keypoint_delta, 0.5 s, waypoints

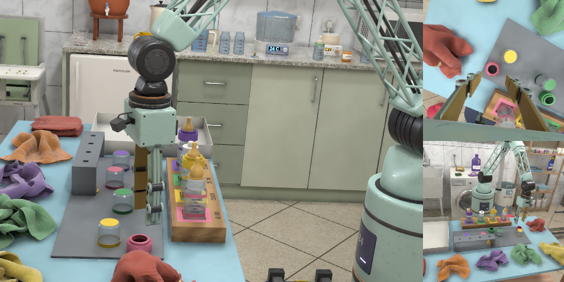R -102 573 1248, 1 100 1, -41 0 91, 76. Base. Camera 683, 2 31 95, 100 -8 0

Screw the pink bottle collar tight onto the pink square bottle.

R492546490496499498495500498 B500500500
